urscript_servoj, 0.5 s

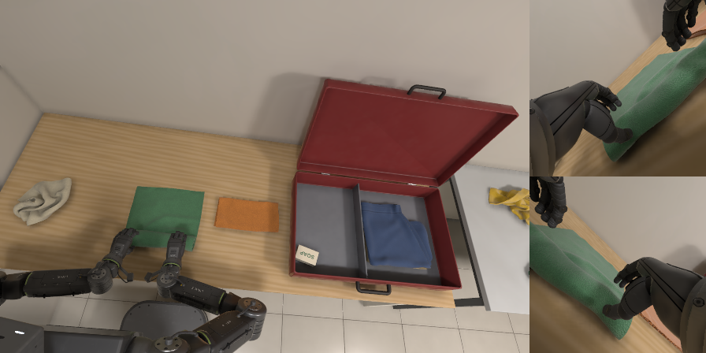R joints 24 42 -80 119 -33 -70 88, 420 -93 838, 43 4 -90, 90 8 43, 42, tips 13 12 104, 18 66 105, 3 67 105, -10 67 102, -23 69 92. L joints 27 38 -84 118 -32 -74 89, 413 67 836, 43 -4 -90, -90 9 -43, 42, tips 12 -12 104, 18 -67 105, 4 -67 105, -11 -67 102, -23 -69 92. Torso joints 784. Base. Camera 180 -328 1965, 45 -7 -89, 7 -99 12
servoj([0.4171, 0.7275, -1.3889, 2.0714, -0.5728, -1.2240, 1.5396]) # right
rq_move(122) # right
set_thumb([0.013, 0.012, 0.104]) # right
set_index([0.018, 0.066, 0.105]) # right
set_middle([0.003, 0.067, 0.105]) # right
set_ring([-0.010, 0.067, 0.102]) # right
set_little([-0.023, 0.069, 0.092]) # right
servoj([0.4744, 0.6637, -1.4737, 2.0529, -0.5667, -1.2859, 1.5602]) # left
rq_move(122) # left
set_thumb([0.012, -0.012, 0.104]) # left
set_index([0.018, -0.067, 0.105]) # left
set_middle([0.004, -0.067, 0.105]) # left
set_ring([-0.011, -0.067, 0.102]) # left
set_little([-0.023, -0.069, 0.092]) # left
set_torso([0.784])
set_base([0.000, 0.000, 0.0000])

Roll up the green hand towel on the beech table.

servoj([0.3912, 0.6960, -1.4055, 1.9597, -0.6414, -1.1661, 1.6107]) # right
rq_move(121) # right
set_index([0.018, 0.067, 0.105]) # right
servoj([0.3754, 0.6273, -1.4048, 1.9438, -0.6483, -1.1937, 1.5726]) # left
rq_move(123) # left
set_middle([0.004, -0.066, 0.105]) # left
